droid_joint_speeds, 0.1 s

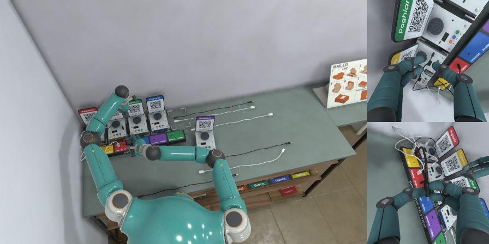R joints 102 7 -70 88 -144 56 -85, 447 329 187, 45 71 -55, 76 1 64, 5, tips 0 -13 129, 12 10 130, -12 10 130. L joints 102 67 -72 62 -99 91 -117, 640 425 201, 16 21 -96, -67 -69 -27, 16, tips 0 17 145, 12 -16 146, -12 -16 146. Torso joints 438. Base. Camera -235 -91 1388, 59 11 -80, 16 -99 -1

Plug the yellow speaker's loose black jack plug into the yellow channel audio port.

[0.00, 0.00, 0.00, 0.01, 0.00, 0.01, 0.00, 1.00, 0.000, 0.000, 0.000, 0.000, 0.000, 0.000, 0.000, 0.000, 0.000, 0.01, 0.15, 0.24, -0.12, 0.38, 0.04, 0.25, 0.86, 0.000, 0.000, 0.000, 0.000, 0.000, 0.000, 0.000, 0.000, 0.000, 0.000, 0.000, 0.000, 0.00]
